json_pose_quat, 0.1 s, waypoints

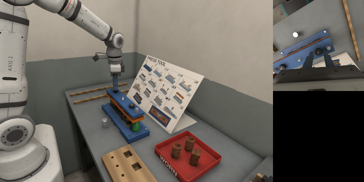R 480 130 162, 0 0 -100, 35 94 0, 33. Base. Camera 187 -529 490, 48 76 -44, 85 -52 4
{"arm": {"position": [0.480, 0.130, 0.162], "rotation": [0.001, 0.175, 0.984, -0.001], "gripper": 0.033}, "base": [0.000, 0.000, 0.000]}

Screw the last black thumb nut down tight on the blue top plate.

{"arm": {"position": [0.479, 0.129, 0.141], "rotation": [0.000, 0.170, 0.985, 0.004], "gripper": 0.034}}
